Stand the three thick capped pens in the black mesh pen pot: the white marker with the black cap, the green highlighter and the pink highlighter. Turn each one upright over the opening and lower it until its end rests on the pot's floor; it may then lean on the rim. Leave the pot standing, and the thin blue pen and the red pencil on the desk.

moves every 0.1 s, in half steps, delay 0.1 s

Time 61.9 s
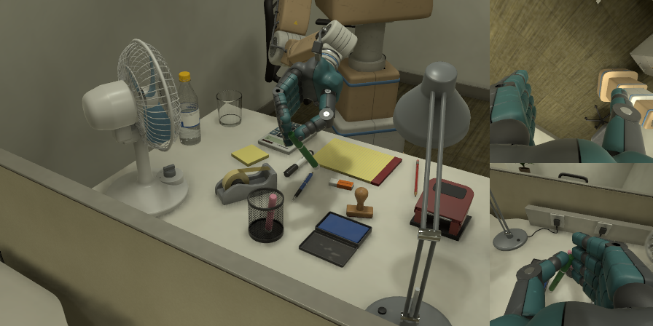C532 R521640510457541419410489542005t500481680i543512683m514512683r486512683l457512683e526644637 L792597615500600498401499484156t500597680i543407683m514407683r486407683l457407683e727525669

R447484476481488533500
R461494484485490527500
R476498493489494518500
R488500500494498508500
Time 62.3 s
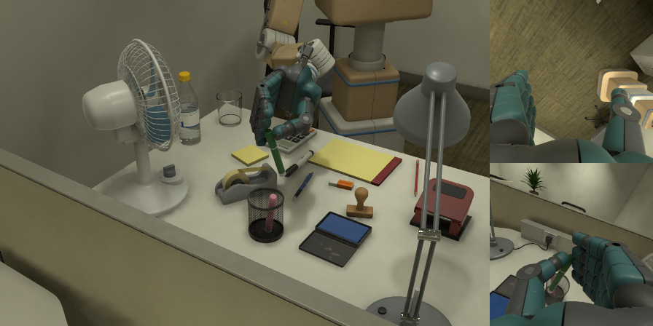C532 R510636504457519412411472537005t500481680i543512683m514512683r486512683l457512683e517644641 L792597615500600498401499484156t500597680i543407683m514407683r486407683l457407683e727525669

hold
R498498500500500500500
hold
R494498502
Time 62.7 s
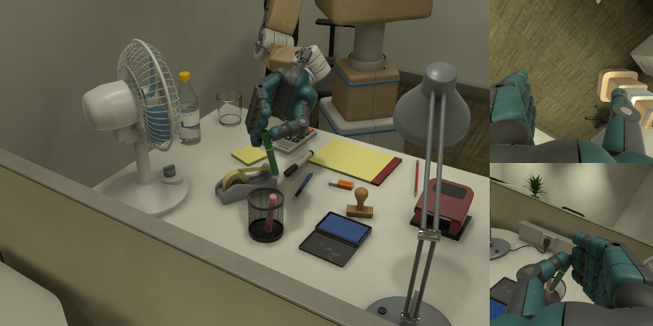C532 R509636504458515411412469537005t500481680i543512683m514512683r486512683l457512683e517645642 L792597615500600498401499484156t500597680i543407683m514407683r486407683l457407683e727525669

R484502497
R474508493500500498500
R470522491
R474538493502498498500
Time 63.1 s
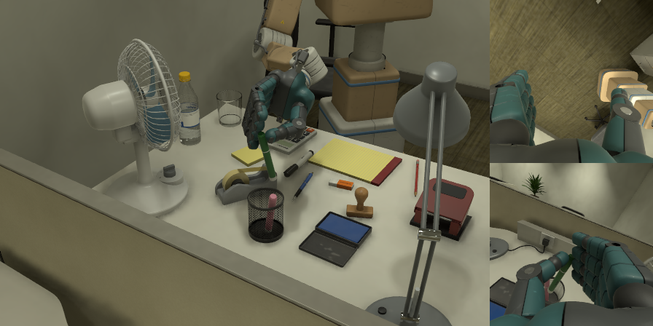C532 R506638502458515411412470537005t500481680i543512683m514512683r486512683l457512683e515644641 L792597615500600498401499484156t500597680i543407683m514407683r486407683l457407683e727525669

R486548499502498498500
R494550506
R498552508
R498552508
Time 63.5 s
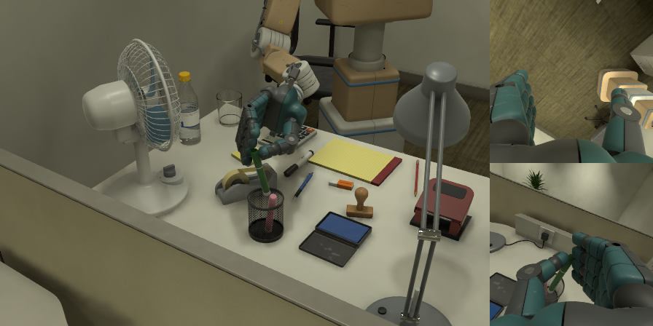C532 R503648501459516410411470536005t500481680i543512683m514512683r486512683l457512683e515644643 L792597615500600498401500484156t500597680i543407683m514407683r486407683l457407683e727525669

R498554508
R496552508
R496546506
R498540506
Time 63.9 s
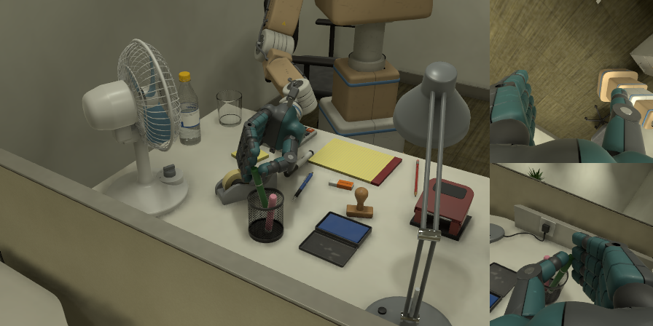C532 R503660503458516411411470536005t500481680i543512683m514512683r486512683l457512683e517646644 L792597615500600498401499484156t500597680i543407683m514407683r486407683l457407683e727525669

R498532506
R498524506
R498516504
R498510502
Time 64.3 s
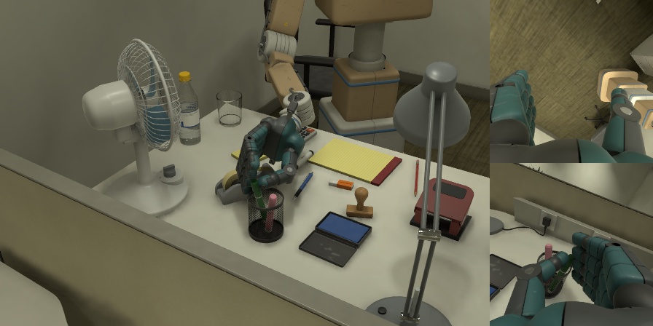C532 R503668503458516411411470536005t500481680i543512683m514512683r486512683l457512683e519647645 L792597615500600498401499484156t500597680i543407683m514407683r486407683l457407683e727525669

R498504502
hold
hold
R498502502
R498506502
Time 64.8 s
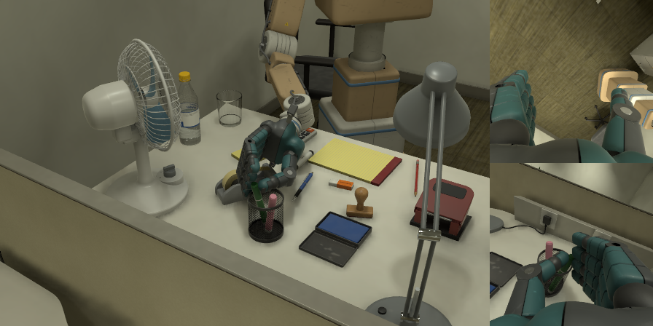C532 R503669503459516410411470536005t500481680i543512683m514512683r486512684l457512683e520647645 L792597615500600498401499484156t500597680i543407683m514407683r486407683l457407683e727525669

hold
hold
R498502504t500509497i500496499m500496499r500496499l500496499
R498498504t500503499i500499499m500499499r500498499l500499499
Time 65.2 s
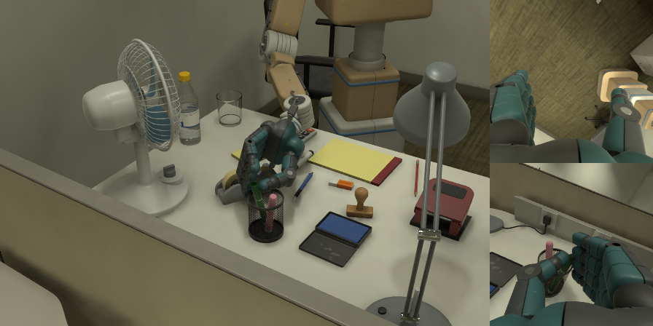C532 R503669503459516410411470536005t500481680i543512684m514512684r486512684l457512684e520647644 L792597615500600498401499484156t500597680i543407683m514407683r486407683l457407683e727525669

Rt500499500i500501500m500501500r500501500l500501500
Rt500498500i500501500m500501500r500501500l500501500
Rt500498500i500502500m500502500r500502500l500502500
Rt500497500i500502500m500502500r500502500l500502500
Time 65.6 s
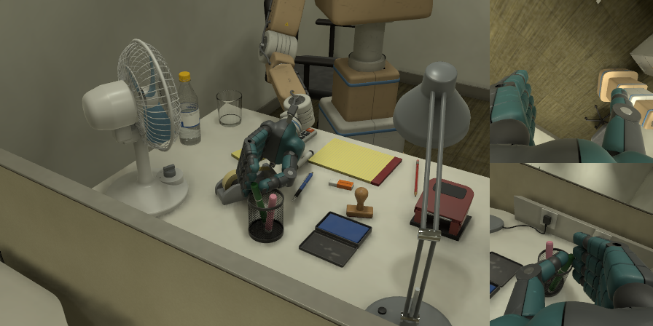C532 R503670503458517411411470536008t500480680i543514684m514514684r486514684l457514684e520647645 L792597615500600498401500484156t500597680i543407683m514407683r486407683l457407683e727525669

R498490502t500494500i500507500m500507500r500507500l500507500
R498480502t500489500i500513500m500513500r500513500l500513500
R498470504502500498500t500489500i500513500m500513500r500513500l500513500
R500464506504500498500t500493500
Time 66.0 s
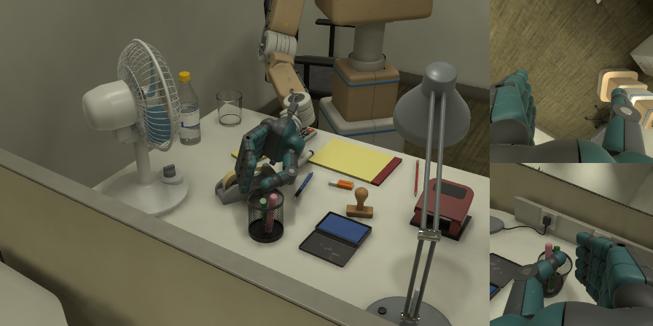C532 R503667504459517411411471536022t500474680i543522684m514522684r486522684l457522684e519647645 L792597615500600498401499484156t500597680i543407683m514407683r486407683l457407683e727525669

R500454510506500498500
R501448514506500496500 L496496504
R505456518506500496500t500499500
R509472520506500496500
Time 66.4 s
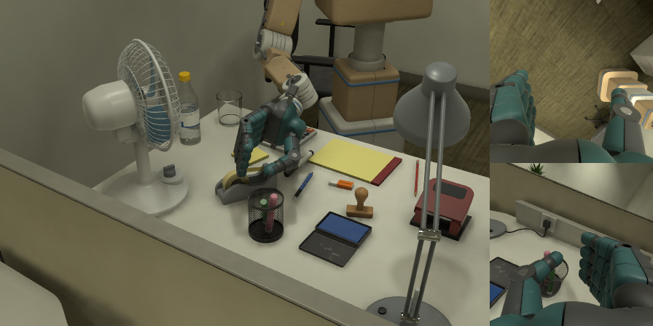C532 R504658506459522411411471534034t500469680i543529684m514529684r486529684l457529684e516647647 L792597615500600498401499484156t500597680i543407683m514407683r486407683l457407683e727525669

R503486514
hold
R496498502
hold
